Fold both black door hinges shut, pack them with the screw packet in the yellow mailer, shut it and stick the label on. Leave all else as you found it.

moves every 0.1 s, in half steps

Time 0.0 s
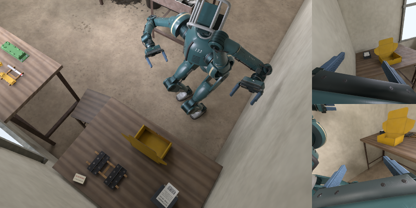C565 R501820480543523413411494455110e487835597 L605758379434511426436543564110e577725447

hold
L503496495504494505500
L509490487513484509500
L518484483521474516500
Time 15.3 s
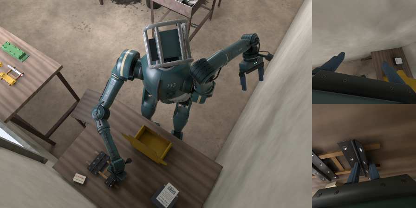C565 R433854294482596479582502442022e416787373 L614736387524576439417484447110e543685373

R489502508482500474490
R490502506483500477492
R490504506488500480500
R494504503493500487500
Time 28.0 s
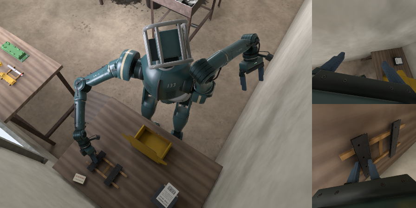C565 R398853319526581448569447451023e383789420 L614736387524576439417484447110e543685373

R490510506
hold
R495512504
R495512504
hold
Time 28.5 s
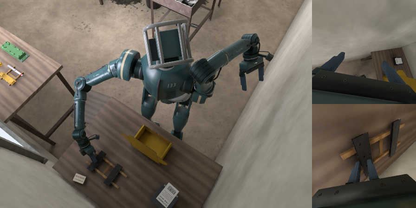C565 R397853320526581447569446452021e383789421 L614737387524576439417484447110e543685373

R495512504504500502511
R495506504
R499500502503500504520
R505494498505500507500
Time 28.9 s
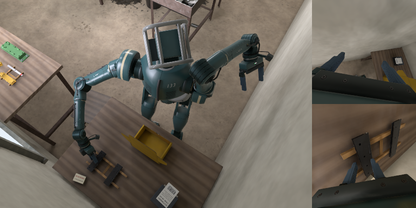C565 R397853320525582448570447451042e383788421 L614737387524576440417484447110e543685373

R503498499509500514516
R508500493511500522500
R510506494514502528508
R510508494516502529500
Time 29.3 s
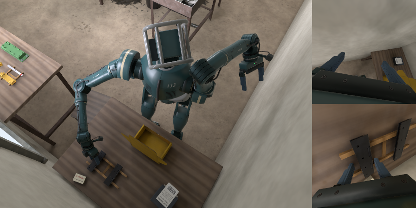C565 R399854319510589456577465446059e384787417 L614736387524576440417484447110e543685373

R507508495518502530500
R505506496517502532500
R501504498515502531500e511492458
R500504500514502528500
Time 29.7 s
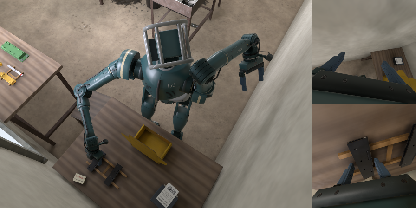C565 R399855319489594467581489443059e386787408 L614736387524576440417484447110e543685373

R499502497514500525500
R500502500509500516500
hold
hold
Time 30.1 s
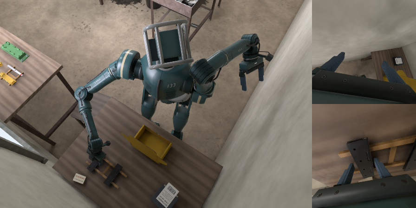C565 R399855319480594472582501442059e388786404 L614736387524576440417484447110e543685373

R500500500499500497460
R501502498500500500460
R500502500500500500460
R502500501500500500460
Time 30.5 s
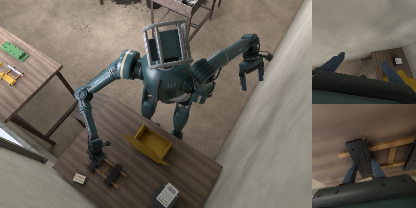C565 R399855319480594472582500442042e388787404 L614736387524576440417484447110e543685373

R499500502500500500490
R500500500500500500490
R500500500500500500490
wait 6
R498498499
hold
hold
R500472500
R504446502
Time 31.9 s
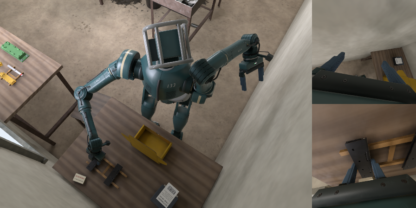C565 R399852319480594472582500442041e388786404 L614736387524576440417484447110e543685373

R509422505500492500500
R518412512503482499500
R529402518504474500500
R540398526506470501500
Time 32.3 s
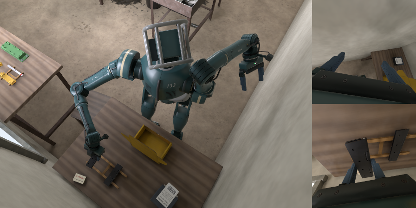C565 R404833322484594472589501455041e384779406 L614736387524576440417484446110e543685373

R549400531506468501500
R554402534505468498500e487458507
R560406537505466498500
R563408539505464498500
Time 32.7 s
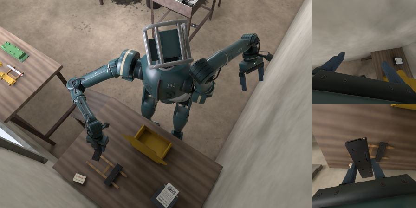C565 R415813329491596472597503477041e381771408 L614736387524576440417484446110e543685373

R567412541505462498500
R570416543505462498500
R575418543505462498500
R577420542504462497500
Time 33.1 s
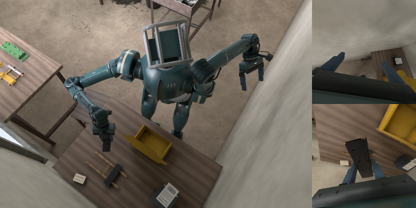C565 R430795338499597474600502505041e381765406 L614736387524576440417484446110e543685373

R582426542504462497500
R587430545502462496500e515464463
R593436543502462496500
R597444543500462496500
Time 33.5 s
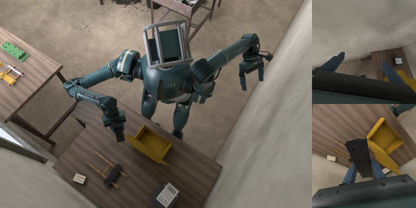C565 R448781348508597476595500532041e384758398 L614736387524576440417484446110e543685373

R603460540500464496500e530464448
R609478538500466496500e535456448
R609506529497468496500
R605534520497470496500
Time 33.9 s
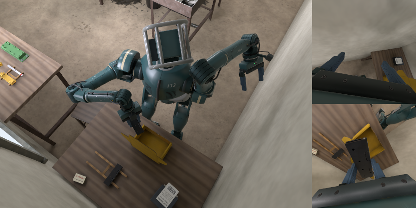C565 R470779355516596478584499554041e392751387 L614737387524576440417484446110e543685373

R589564507497472496500
R573584496497474496500
R554598488497476496500
R540606481497478496500
